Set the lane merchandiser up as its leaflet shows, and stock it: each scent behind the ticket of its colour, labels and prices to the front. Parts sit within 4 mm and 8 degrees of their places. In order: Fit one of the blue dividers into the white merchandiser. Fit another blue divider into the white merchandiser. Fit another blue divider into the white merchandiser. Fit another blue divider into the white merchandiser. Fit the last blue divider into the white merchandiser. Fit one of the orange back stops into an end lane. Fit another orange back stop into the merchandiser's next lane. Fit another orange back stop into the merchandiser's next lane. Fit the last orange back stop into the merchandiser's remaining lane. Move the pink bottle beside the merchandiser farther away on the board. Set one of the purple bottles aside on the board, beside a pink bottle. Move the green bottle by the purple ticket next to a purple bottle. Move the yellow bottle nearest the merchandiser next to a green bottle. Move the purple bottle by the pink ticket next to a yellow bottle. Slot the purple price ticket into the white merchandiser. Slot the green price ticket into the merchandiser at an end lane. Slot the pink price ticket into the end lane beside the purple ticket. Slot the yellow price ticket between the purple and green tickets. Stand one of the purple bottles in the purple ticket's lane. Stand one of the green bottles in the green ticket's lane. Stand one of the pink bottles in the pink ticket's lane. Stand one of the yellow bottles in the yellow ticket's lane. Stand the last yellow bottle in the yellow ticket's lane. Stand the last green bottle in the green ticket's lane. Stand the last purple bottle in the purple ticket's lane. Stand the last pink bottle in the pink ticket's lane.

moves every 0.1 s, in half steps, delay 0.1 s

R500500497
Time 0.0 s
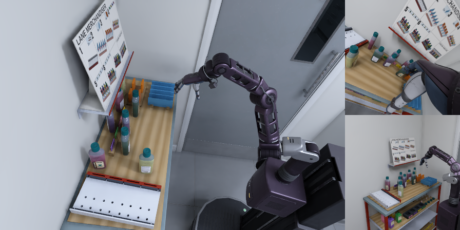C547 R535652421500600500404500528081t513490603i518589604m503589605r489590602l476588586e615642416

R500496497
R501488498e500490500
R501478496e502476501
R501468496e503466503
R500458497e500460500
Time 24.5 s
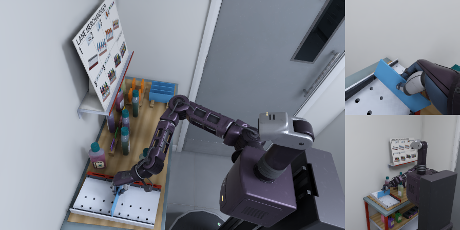C547 R470716338479595475403478499000t512534604i518545605m503542605r490541602l479540591e527660408

R501502496
R499502494503500500500
R501504493506498499500
R499506492506498499500t499534479m502488492l500499499
R499506492506500499500e492492488
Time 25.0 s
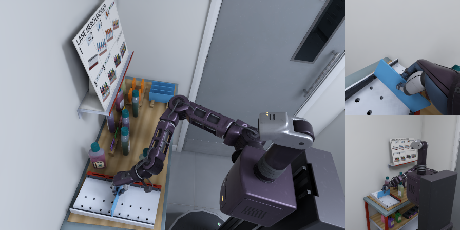C547 R470716338479595478402478498000t512534604i518545605m503542605r490541602l479540591e527660407

hold
R500504490
hold
hold
R499504492501498498500
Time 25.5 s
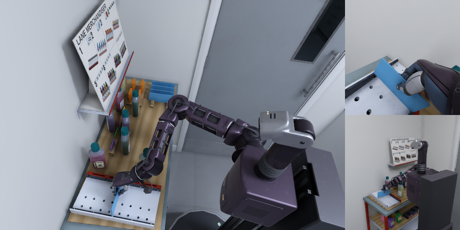C547 R470717338479596479402478498000t512534604i518545605m502542605r490541602l478540590e526659406

R499502492t500534479l500499500
R501500493500500497500
R499500494
R499498494498498499500
R501498496497498497500
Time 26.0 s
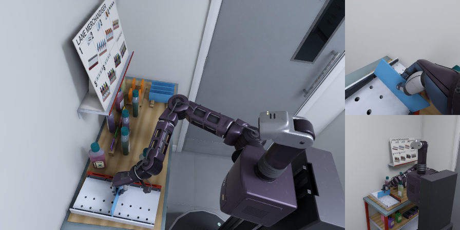C547 R470717338481596479402480498000t512534604i518545605m502542605r490541602l478540591e526658407

R501498496
R498498496
R500498497500500500500
hold
hold
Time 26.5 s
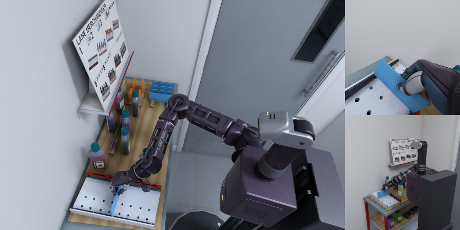C547 R470716337482596477402481498000t512534604i518545605m502542605r490541602l478540591e526658407

hold
hold
hold
R501498498
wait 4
Rm502487492
R500500497503500500500
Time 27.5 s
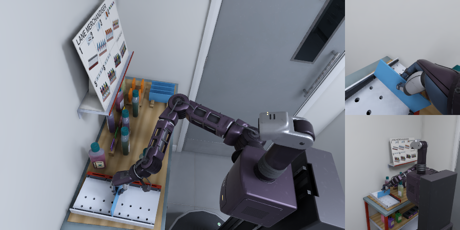C547 R470716338482596477402481498000t512534604i518545605m502542605r490541602l478540591e527658407

R501500496504500498500
R501500496504500498500
R501502496504502498500
R501502496504502498500
R501500496504500498500
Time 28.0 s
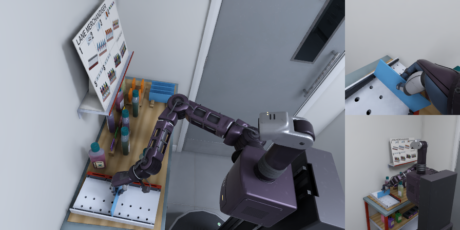C547 R470717337483597480402483498000t512534604i518545605m504542605r490541602l478540591e525657406

hold
R501500496501500498500
Rt501534479m500488492
hold
hold
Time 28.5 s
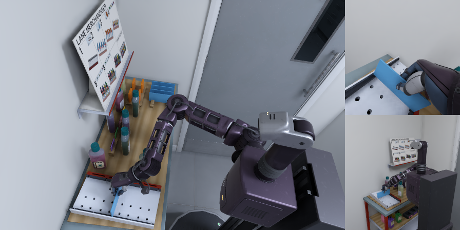C547 R469717337484597482401484498000t513534604i518544605m505542605r490541602l478540591e525656405

R503498497502502501500
R503498497503502500500
hold
hold
R501502498
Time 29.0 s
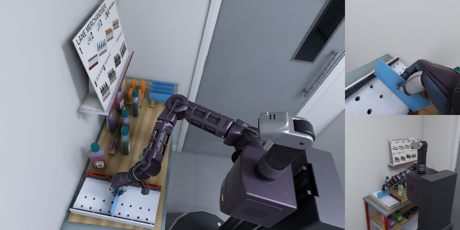C547 R470717337485597483401484499000t513534604i518544605m505542605r490541602l478540591e525656404

hold
R501504498
R501504498
R501504498
R500504497
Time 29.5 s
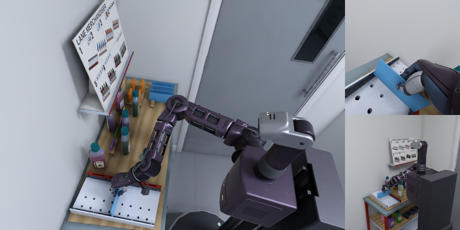C547 R470718337485597483401484499000t513534604i518544605m505542605r490541602l478540591e525657404

hold
Rt500534480i498476486l501498499
R503498497
hold
hold
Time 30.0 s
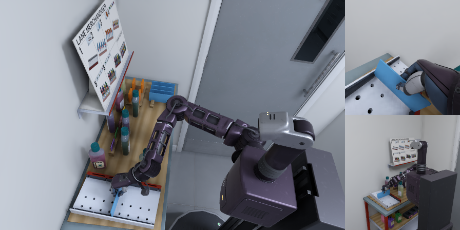C547 R470718337485597483401484499000t513533604i517544605m505542605r490541602l478539590e524657404

hold
R501500498
R500502500498500499500
R500506500
R500508497498500499500
R500510497498500499500
R501512498
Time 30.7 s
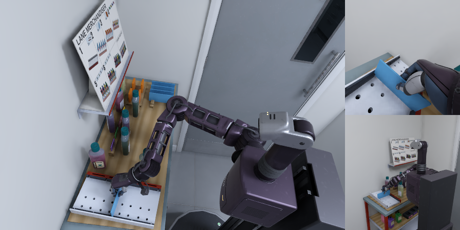C547 R469720337486597481401485499000t513533604i517544605m505542605r490541602l478539590e525659404

R500508500498500499500
R501504498
R501506498
hold
hold
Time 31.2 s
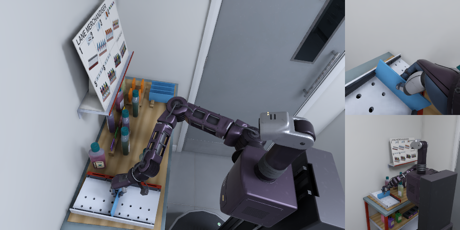C547 R469721337486597480401486499000t513533604i517544605m505542605r490540602l478539590e525659405

R501504498
R501502498
R501498498t501534479m500489493l500499500
R501496498
hold
R501494498
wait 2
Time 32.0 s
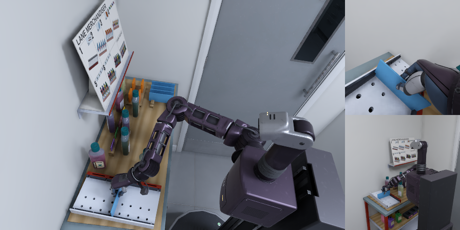C547 R469720337486597480401486499000t513533604i517544605m501542605r490540602l478539591e525659405

hold
R501498496
R501494496e495490493
R501492496
R501490498
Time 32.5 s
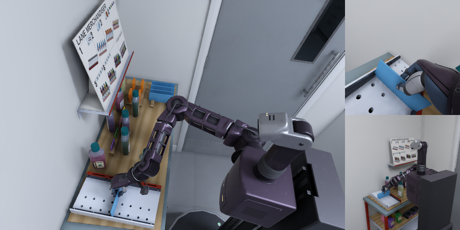C547 R469719337486597480401486499000t513533604i517544605m501542605r490540602l478539591e525657405

R501490498
R503494497
hold
R501502496
R500508497
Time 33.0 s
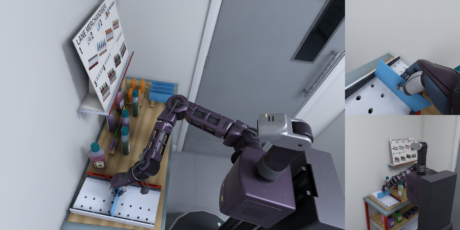C547 R469718337486597480401486499000t513533604i517544605m501542605r490540602l478539591e525657405

R501514498
R501516498
R501514498
R503510497
R503512497m503489493r500499499l500498499
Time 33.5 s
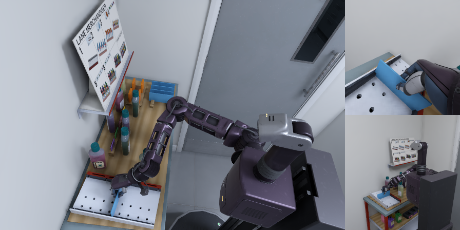C547 R470721337486597480401485499000t513534604i517544605m501542605r490540602l478539591e525659405

R501512498
hold
hold
R501510498
R501506498
R501502498
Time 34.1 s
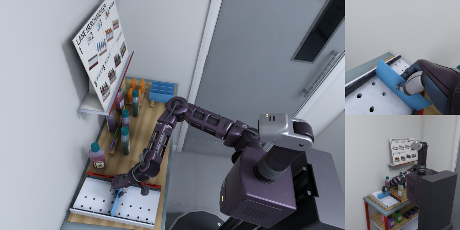C547 R470721337486597480401485499000t513534604i517544605m503542605r490541602l478539590e525659405

R501498498
R501496498
hold
hold
hold
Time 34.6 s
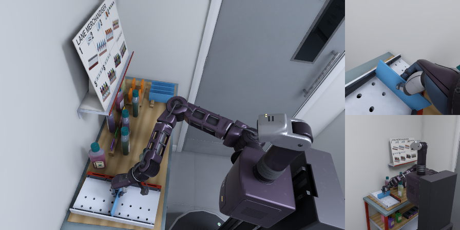C547 R470720337486597480401486499000t513534604i517544605m503542605r490541602l478539590e525659405

hold
R500500497
Rm501489494r500499500
R500502497
hold
hold
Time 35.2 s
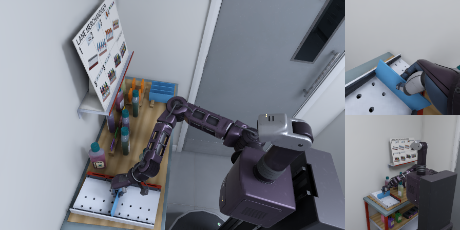C547 R469721337486597480401486499000t513534604i517544605m504542605r489541602l478539590e525659405

Rt500527486i499482490m500492495
Rt499510497i500493498m500497499r500499500l500499500
Rt500499500i500501500m500501500r500501500l500501500
Rt500497500i500503500m500503500r500504500l499503500
Rt500496500i500505500m500505500r499507501l499504500
Rt499491499i500510499m500513500r500513501l498515501
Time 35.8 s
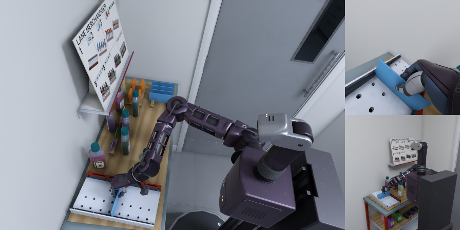C547 R469721337486597480401486499004t513530604i517547605m504545605r489544602l477541591e525659405

Rt499492500i500509500m500510500r500510500l499513501
Rt500496500i500505500r501507499l501509500
Rm500501500l500506500
Rl500504500
hold
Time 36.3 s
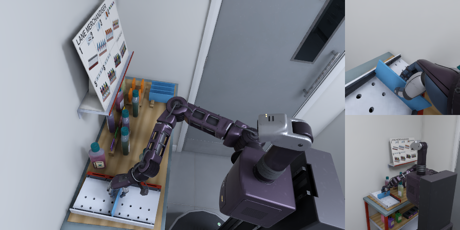C547 R469721337486597480401486499018t513524604i517555605m504555605r490555602l477556591e525659405

hold
R501492498
R501482498
R500468497
R501456498
R502438501e505450504
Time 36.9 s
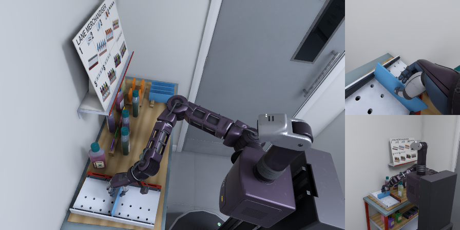C547 R469716337486597480401486499018t513524604i517555605m504555605r490555602l477557591e525655405

R503424505
R508414515
R512412526
R513414537e537440531
R510418545e543442533
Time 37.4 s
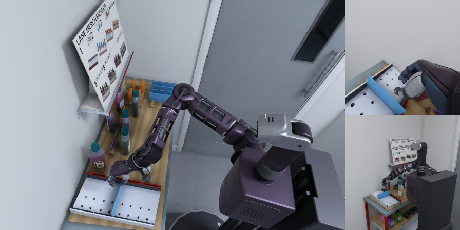C547 R471695342486597480401486499018t513524604i517555605m504555605r490555602l477557591e531639411

R512424551501504498500
R516428560500508500500
R518442569498512499500
R517460579498516499500
R517476587498520499500e558496543
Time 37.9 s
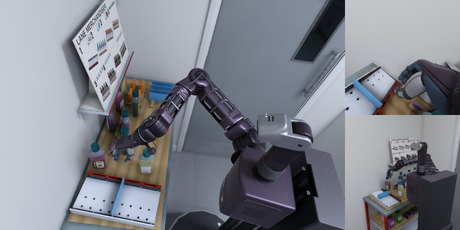C547 R474677359485597481401486506018t513524604i517555605m504555605r490555602l477557591e545631422

R518488591497524500500e561502543
R518492591497524500500e561508540
R518494591498524499500e556512536
R517496592498526499500e556516533
R517498595499526502500e557518529
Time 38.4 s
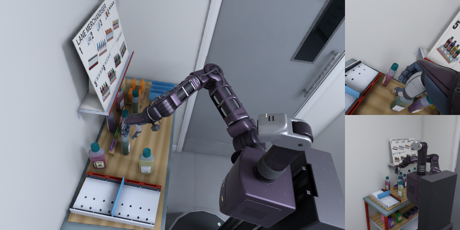C547 R479674384481596481405487527018t513524604i517555605m504555605r490555602l477557591e561634432

R519498593499526502500
R518498591498526499500
R518498585498524499500
R516498575498522499500
R513498563500518500500
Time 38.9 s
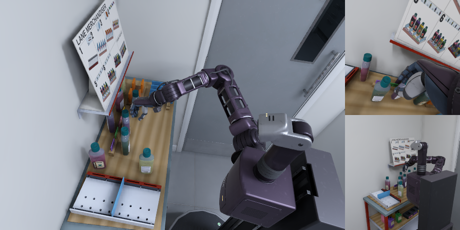C547 R483674409477596484414488549018t513524604i517555605m504555605r490555602l477557591e574639438

R510500547500514500500
R507500532500510500500
R505500519500506500500
R502498507
R500498500
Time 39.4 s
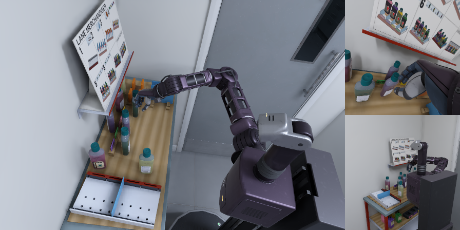C547 R485674419476596486419488557018t513524604i517555605m504555605r490555602l477557591e577641439

hold
hold
R503500503500502500500e506494499
R506502508500506500500
R510502519500510500500
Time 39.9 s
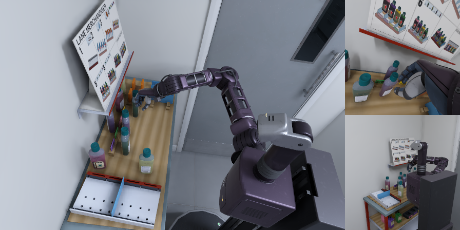C547 R486674420476596486420488559018t513524604i517555605m504555605r490555602l477557591e578640439

R513504529500516500500
R517506540500522500500
R520506548500526500500
R522506558500528500500
R523504563502532501500
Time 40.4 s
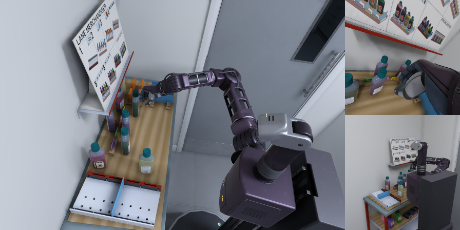C547 R490676432473596491433488574018t513524604i517555605m504555605r490555602l477557591e583643440

R525506564502534501500
R526508566501534498500
R525510567501532498500
R522510565500532500500e510502500
R525510564500534500500e507500501
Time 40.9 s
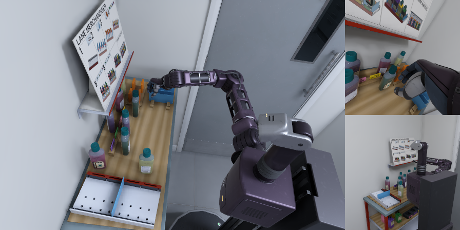C547 R497678451472596499459488590018t513524604i517555605m504555605r490555602l477557591e586645441

R526508566501534498500
R528510567501534498500
R526510566502534501500
R526512566502534501500
R525520564501532498500
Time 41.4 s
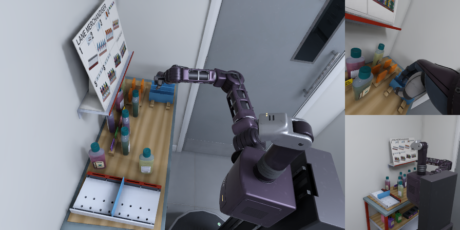C547 R504681470473596508489488599018t513524604i517555605m504555605r490555602l477557591e587646441

R523534566501530498500
R522550565502528501500
R520564558502522501500e490510500
R514572546500514500500
R510572532500508500500
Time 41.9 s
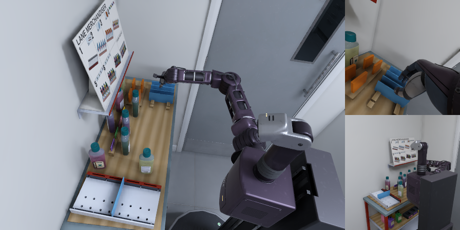C547 R509696486475596514510489599018t513524604i517555605m504555605r490555602l477557591e584649441

R509570523503504500500
R509560518503502500500
R507546511
R505530507
R502518504
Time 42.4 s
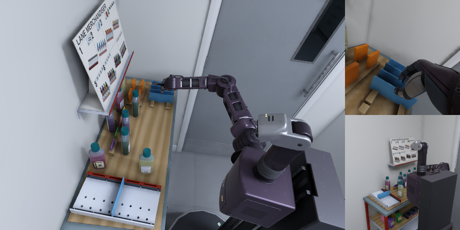C547 R511710491476596515512488598018t513524604i517555605m504555605r490555602l477557591e581653441

R500508500
R500500497
hold
hold
R501502498
R502506501
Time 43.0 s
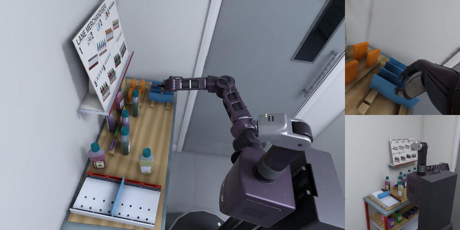C547 R511711492476596515512488598018t513524604i517555605m504555605r490555602l477557591e581654441

R499514504
R501522506
R501530506
R502532504
R501530498
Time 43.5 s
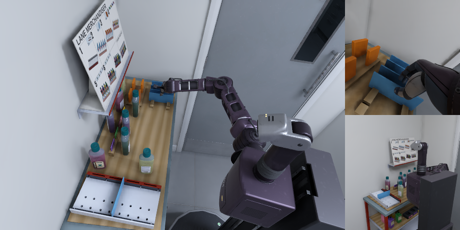C547 R511717493476596515512488598018t513524604i517555605m504555605r490555602l477557591e578656441

R502526494e490502500
R499516494
R499508494
hold
hold
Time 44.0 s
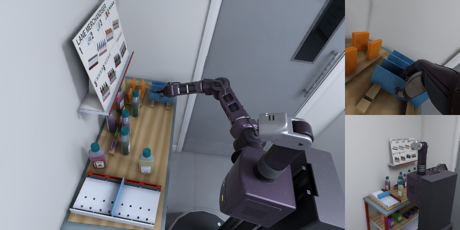C547 R511723493476596515512488598018t513524604i517555605m504555605r490555602l477557591e577656440

R501498498
hold
Rt500505500i500494500m500494500
Rt502517497i500485495m500485493
Ri500484494m500485492
Ri499487494m500489493
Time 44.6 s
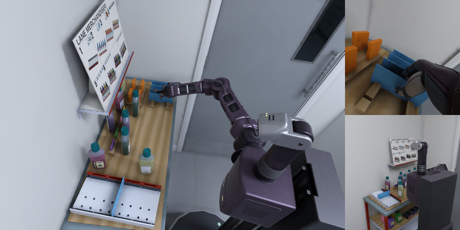C547 R511723493476596515512488598001t514532604i518546603m504546602r490555602l477557591e577657440

Rt502515496i499486493m501487492
Rt502521493i499486492m501486490
Ri500485491m501486489
Rt503522492i500485491m500486489
hold
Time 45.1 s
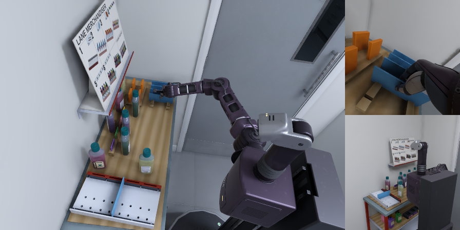C547 R511723493476596515512488599000t513530605i517541601m504542600r490555602l477557591e577656440

Ri498485491m500487489
hold
hold
R501492498
R501486498
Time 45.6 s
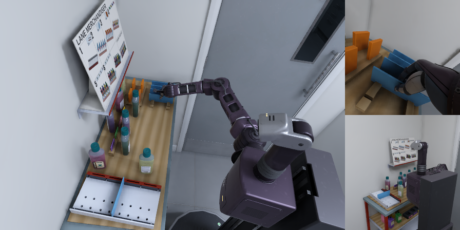C547 R511723493476596515512488599000t514529606i519539601m504540599r490555602l477557591e577656440

R503474500
R503464500
R501452498
R498446496
R498450496
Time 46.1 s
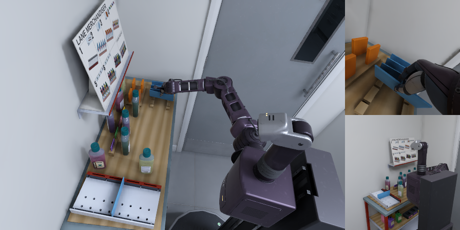C547 R511714493476596515512488598000t514528606i519539601m504539598r490555602l477557591e580654441

R501460496
R501472496
R500482497
hold
R501496498
